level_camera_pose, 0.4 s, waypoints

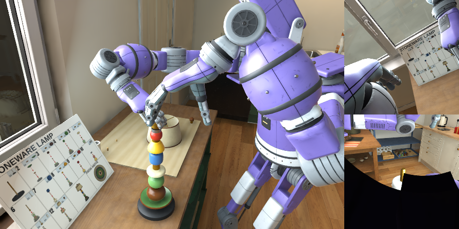R -42 352 692, 42 87 27, 55 -1 -84, 58, tips 15 10 125, 23 83 126, 6 84 125, -10 40 66. L 23 240 476, 0 100 0, 100 0 -9, 96, tips 15 12 123, 21 -106 124, 4 -106 125, -13 -107 122. Base. Camera 722, 1 44 90, 100 -3 0
R490588423542587527555499416058t500500500i500500500m500500500r500500500 L506560369500600500600500491096t500500500i500500500m500500500r500500500 B500500500

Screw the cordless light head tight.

R490588423542587527555500416049t500504500i500495500m501495500 B499500500
